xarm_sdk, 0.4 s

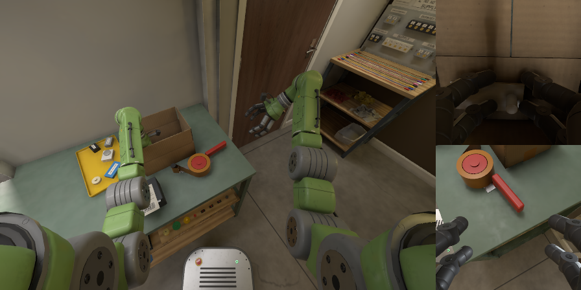R 617 -152 1060, -3 64 -77, 100 5 0, 85, tips 19 -50 147, 18 50 146, -18 50 146, -18 -50 146. L 570 345 891, 0 0 -100, -86 -51 0, 25, tips 18 21 147, 18 -21 147, -18 -20 147, -18 20 147. Base. Head 0 52. Camera 110 0 1565, 61 0 -79, 0 -100 0
right.set_servo_cartesian([617.0, -152.3, 1060.3, 179.8, -40.1, 93.1])
right.set_gripper_position(570)
right.move_thumb(18.6, -50.2, 146.6)
right.move_index(18.4, 50.4, 146.4)
right.move_middle(-18.4, 49.9, 146.4)
right.move_ring(-18.4, -50.1, 146.4)
left.set_servo_cartesian([570.3, 344.7, 890.7, -180.0, -0.2, -59.3])
left.set_gripper_position(172)
left.move_thumb(18.1, 20.7, 147.0)
left.move_index(18.4, -20.7, 146.8)
left.move_middle(-18.4, -19.9, 147.0)
left.move_ring(-18.4, 20.2, 146.6)
base.move(0.0, 0.0, 0.0)
head.move(-0.1, 52.0)

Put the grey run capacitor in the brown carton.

right.set_servo_cartesian([617.1, -152.2, 1060.3, 179.8, -40.0, 93.1])
right.set_gripper_position(574)
right.move_thumb(18.4, -49.8, 146.5)
right.move_index(18.4, 50.8, 146.4)
right.move_middle(-18.4, 50.3, 146.3)
right.move_ring(-18.4, -50.5, 146.4)
left.set_servo_cartesian([576.2, 346.7, 957.5, -174.6, -1.4, -59.4])
left.set_gripper_position(165)
left.move_index(18.4, -20.6, 146.9)
left.move_middle(-18.4, -20.0, 146.9)
left.move_ring(-18.4, 20.1, 146.6)
head.move(-0.2, 52.0)
